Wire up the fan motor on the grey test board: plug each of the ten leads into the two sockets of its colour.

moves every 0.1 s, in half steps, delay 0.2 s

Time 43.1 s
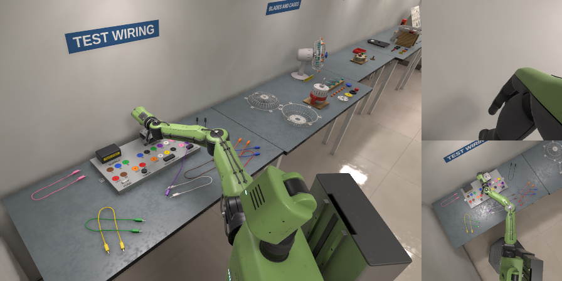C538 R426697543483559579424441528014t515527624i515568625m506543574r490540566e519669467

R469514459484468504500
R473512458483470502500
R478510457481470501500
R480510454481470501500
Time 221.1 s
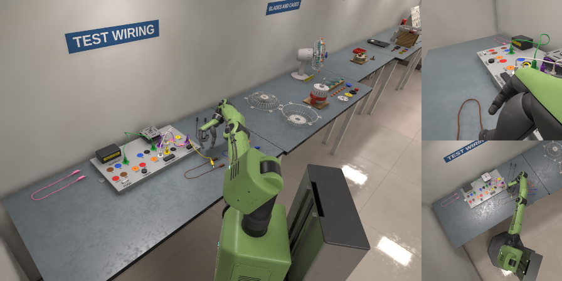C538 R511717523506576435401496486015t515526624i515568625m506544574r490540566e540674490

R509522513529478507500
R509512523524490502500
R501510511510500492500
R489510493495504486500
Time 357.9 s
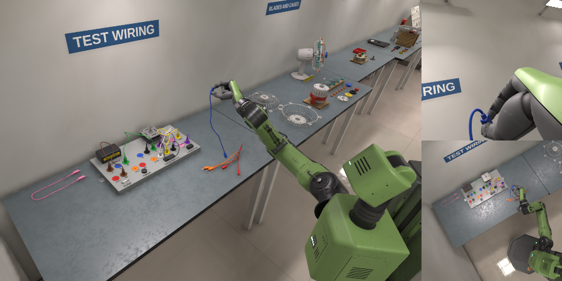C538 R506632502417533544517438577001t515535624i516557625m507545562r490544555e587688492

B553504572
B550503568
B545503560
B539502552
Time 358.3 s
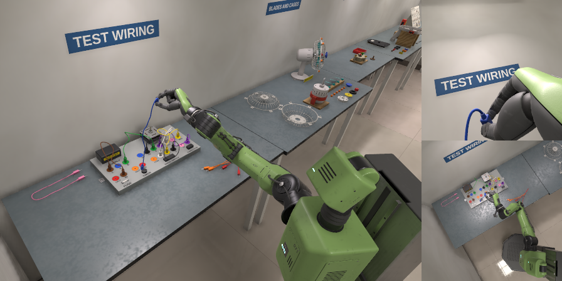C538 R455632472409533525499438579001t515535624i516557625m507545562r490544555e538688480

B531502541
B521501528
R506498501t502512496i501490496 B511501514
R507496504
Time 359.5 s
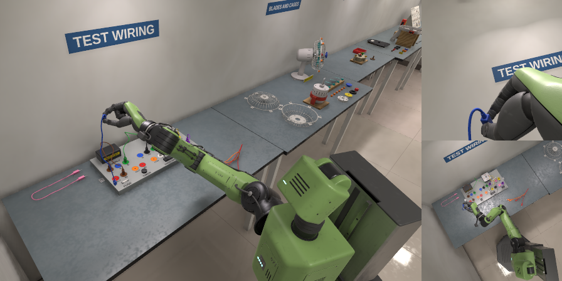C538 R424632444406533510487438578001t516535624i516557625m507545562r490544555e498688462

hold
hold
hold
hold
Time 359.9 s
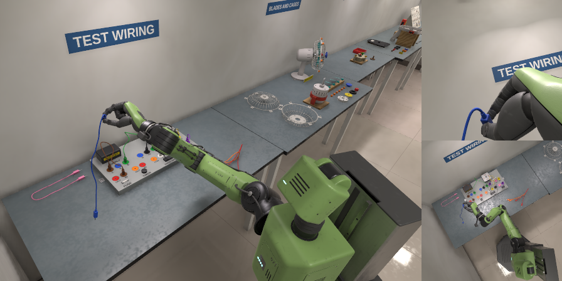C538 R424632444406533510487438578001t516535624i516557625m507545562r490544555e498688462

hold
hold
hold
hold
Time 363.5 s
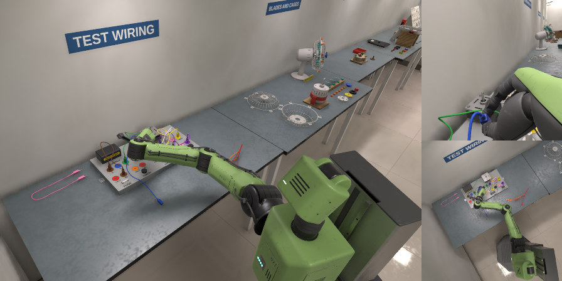C538 R432705510455570555561478577000t515538623i527555625m507545562r490544555e510693468

R499562512484526523500t510523490i499474487
R501554504488520516500t509518493i502483493
R500540500491512510500t504511496i501491497
R500520500497506505500t500511496
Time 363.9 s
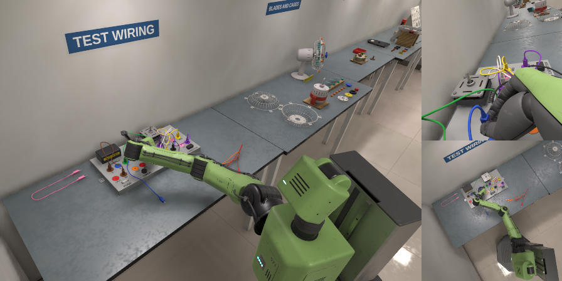C538 R431718514453568556578503563000t519536624i516556625m507545562r490544555e506699463

Rt498511497
Rt498510497
hold
hold
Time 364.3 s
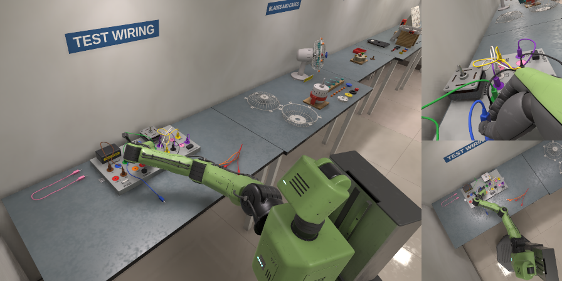C538 R431722514452568556580507559000t520536624i516558625m507545562r490544555e504701461

hold
hold
Rt499510497i502489496
hold
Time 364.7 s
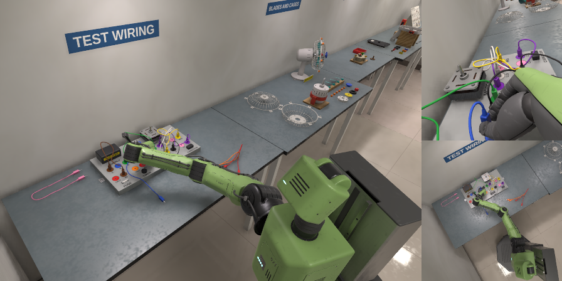C538 R431722514453568556580507559000t519536624i516558625m507545562r490544555e505701461

hold
hold
hold
R504506501500502500500t499511496
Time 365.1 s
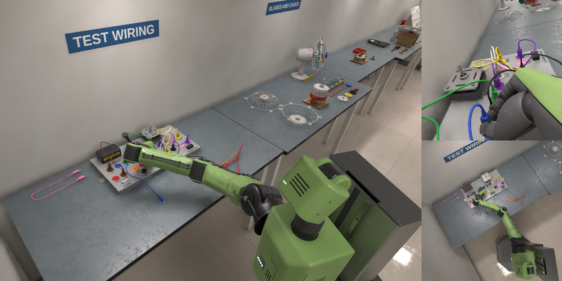C538 R431722514453568556580507559001t518535624i516557625m507545562r490544555e504701461

R505514503500504500500
R505516503
R502512500
R500508500
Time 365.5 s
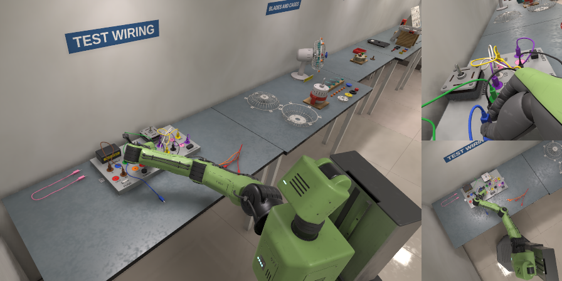C538 R432724515453568557581507558001t516536624i516557625m507545562r490544555e505702461

R500506500
R500506500
R500508500
R500508500
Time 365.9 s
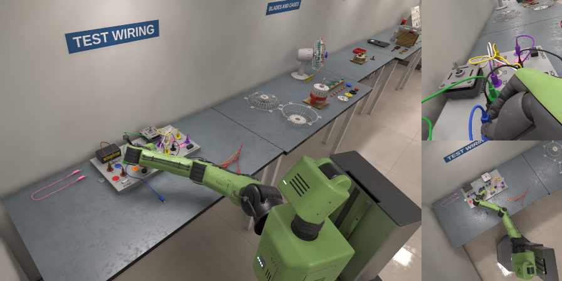C538 R432726515453568557581507558001t516536624i516557625m507545562r490544555e505702461

R500508500t500512496i502487495
Rt500515495i502485494
Rt500517494i503482493
Rt500520492i504480491
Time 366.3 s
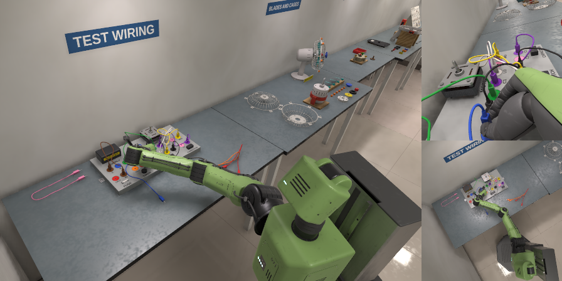C538 R432726515453568557581508558000t517536624i516557625m507545562r490544555e505703461

Rt500523491i504478490
Rt501525489i505475488
R498500500
R498494500
R500488500
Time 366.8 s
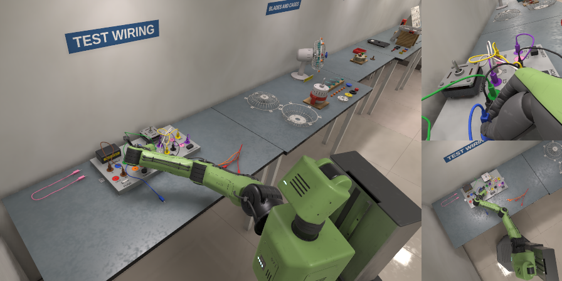C538 R432726515453568557581508558000t517536624i516557625m507545562r490544555e505703460

R500486500t500517493i503482492
R500490500500500500500t500510497i502489496
R500496500
hold
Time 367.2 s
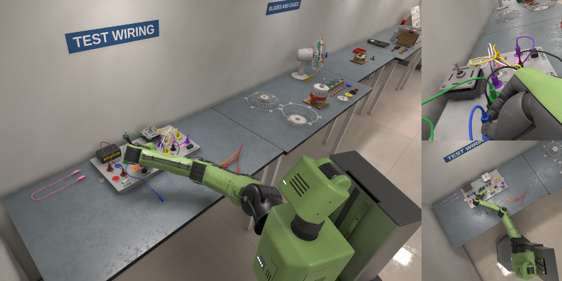C538 R432724515453568557581507558000t515536623i516557625m507545562r490544555e505702461

hold
hold
R498500500
R496502499500498500500
R496504499
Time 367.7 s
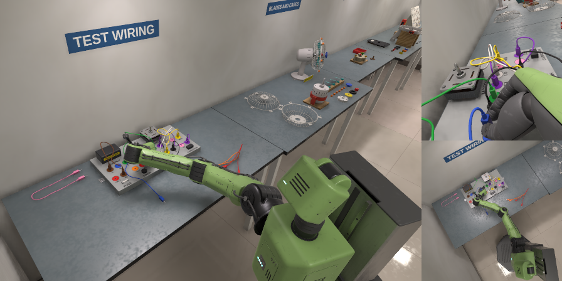C538 R432724515453568557581507558001t515535624i516557625m507545562r490544555e505702461

R498506500
R500508500
R500508500500500500500
R500506500
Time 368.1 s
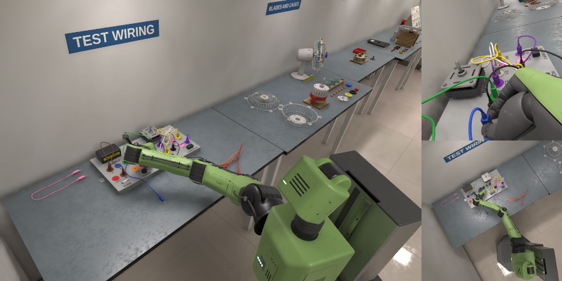C538 R431725515453568556581508559001t515535624i516557625m507545562r490544555e505702461

R500506498
hold
Rt502514495i502487495
Rt502517494i503484494
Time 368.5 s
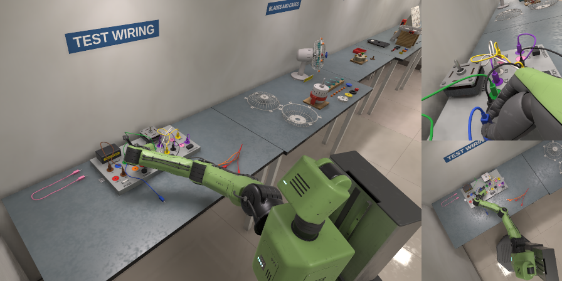C538 R431726515453568556580508559001t515535624i516557625m507545562r490544555e505703460

Rt502519493i503481492
R500502500500498498500t503523491i504478490
R496502499505492497500t503525489i504475488
R495504497508486494500
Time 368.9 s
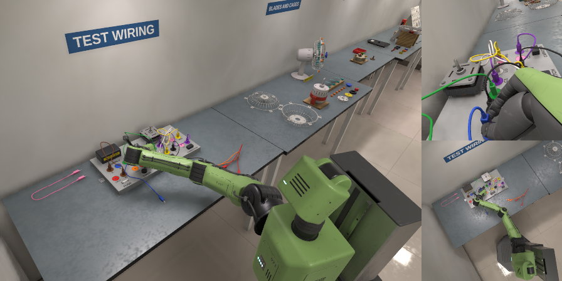C538 R431726515453568556580508559000t516536624i517557625m507545562r490544555e505703460

R497506497508484494500
R498510500508488494500
R500514500505492497500
R500514500
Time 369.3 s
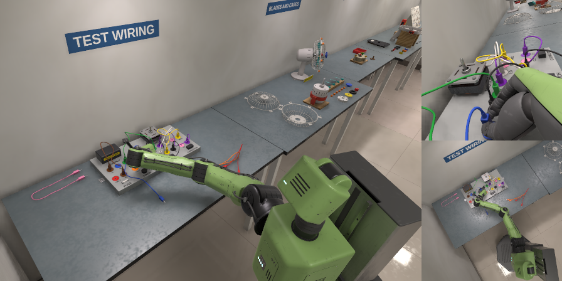C538 R431727514450567555576502566000t516536623i517557625m507545562r490544555e507703462

R500516502500498500500
R500518502
R498518501500498498500
R496518501
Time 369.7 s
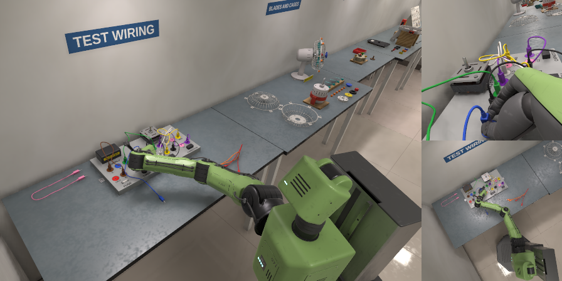C538 R431728514449566555573499568000t516537623i517557625m507545562r490544555e509704463

R496518501498498500500
R498514500
hold
R500514500499500498500
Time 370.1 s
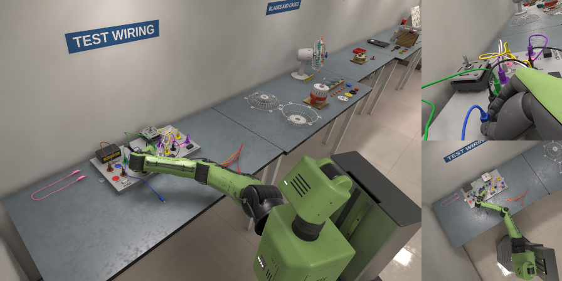C538 R431729514448566555572499569000t517537623i517557625m507545562r490544555e509704463

hold
hold
R500506500500500500500t500518493i502480491
R500500500t500506498i501493498
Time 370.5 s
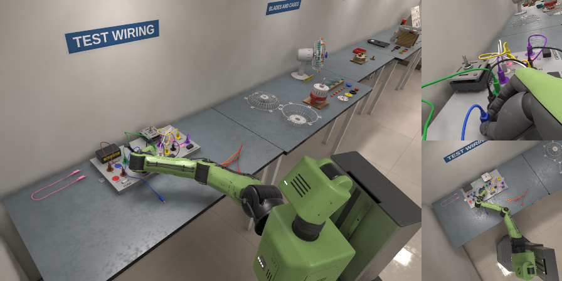C538 R431729514449566555572499569000t517537623i517557625m507545562r490544555e509704463

R500498500t500499500i500501500
R500498498500500500500t500498500i500502500
Rt501497500i500503500
R502496499t501496500i500503500
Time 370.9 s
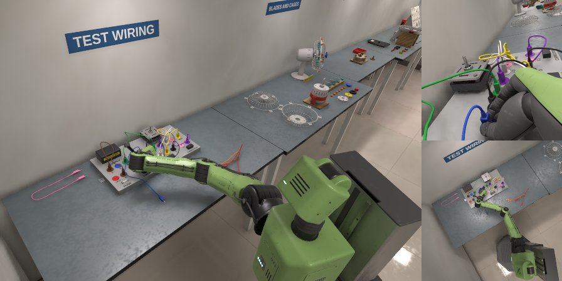C538 R431729514449566555573498569001t517535624i517558626m507545562r490544555e510704463

R512480484503504497500t499493500i499508500m500499505r500498504
R524460471507506496500i498506500m500499506r500497506
R527430467514504495500t498496501m500500506r500498507
R526412469516502496500m499500506r500499506
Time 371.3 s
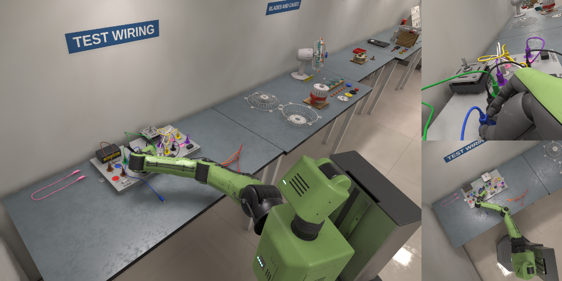C538 R432727513451566557574497568008t517531624i517563626m507544563r490543556e510704463

R517430480511500497500m499500505r500499505
R508464492507500498500m500499504
R502482499m500500502
R500488498504498501500m500500502
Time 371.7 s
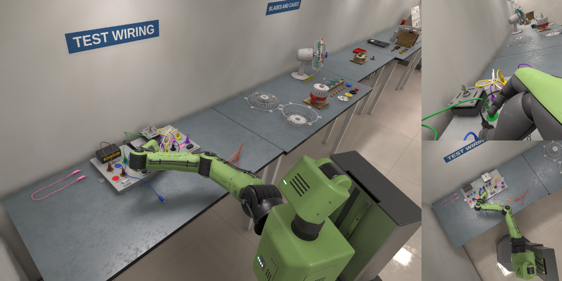C538 R437712507453561564574488566014t515527625i515567625m506544571r490540564e512698467

R502490492507494498500
R501492486512488495500
R496486476518480494500
R486478472523470491500
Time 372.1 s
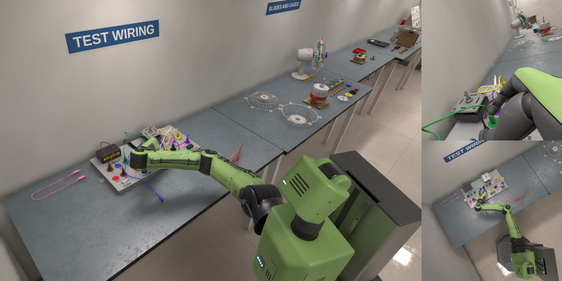C538 R438709506453560565573485567013t515527625i515567625m506543574r490540566e513696469

R468478478524462487500
R449482489522456485500
R431486497519450482500
R420490499517448482500
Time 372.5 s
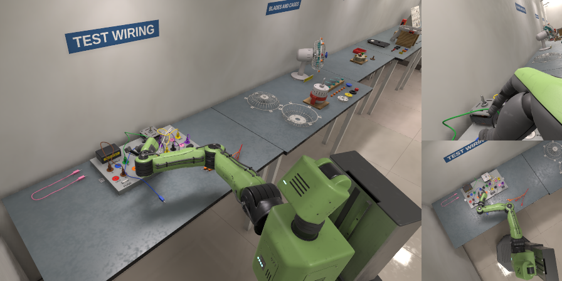C538 R434704501443553562556469577013t515527625i515567625m506543574r490540566e517689473

R418490496515446481500
R419490492515446483500
R427490486514448485500
R437492480512452486500
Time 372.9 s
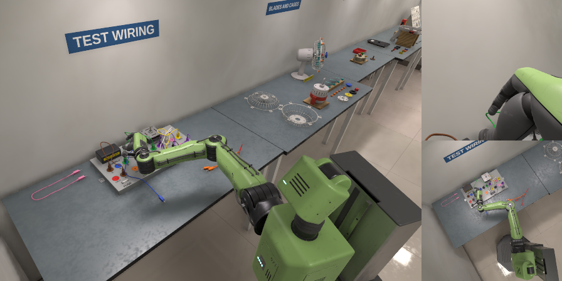C538 R417702500429555545518453586013t515527625i515567625m506543574r490540566e518681475

R450496479509458490500
R460498478508462492500
R467496475508466492500
R473496477506468493500e496478499
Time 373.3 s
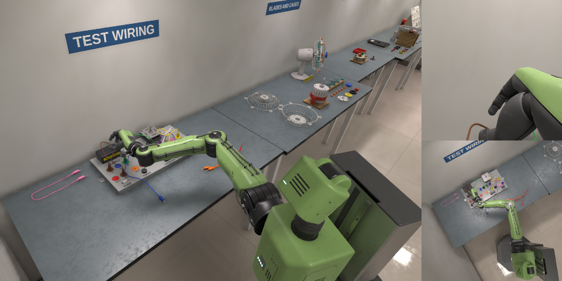C538 R403701495423560523482445581013t515527625i515567625m506543574r490540566e517676475

R477498476506468493500
R480496472506468493500
R482498471505468495500
R485498468505468495500
